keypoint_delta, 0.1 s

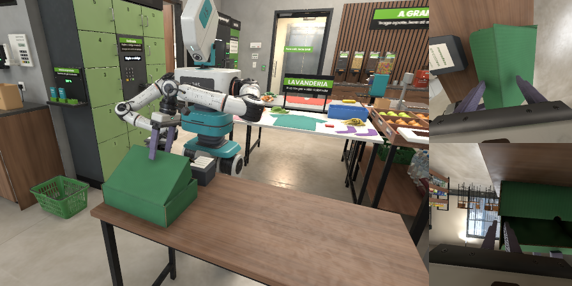R -326 442 919, -43 15 -89, 90 -6 -44, 20. L -207 378 839, -21 97 -10, -39 -18 -90, 89. Base. Camera 558, 1 36 93, 100 -2 0

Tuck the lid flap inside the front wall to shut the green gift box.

R502500507500500501500500501 L497501491498505498507499521 B500500500
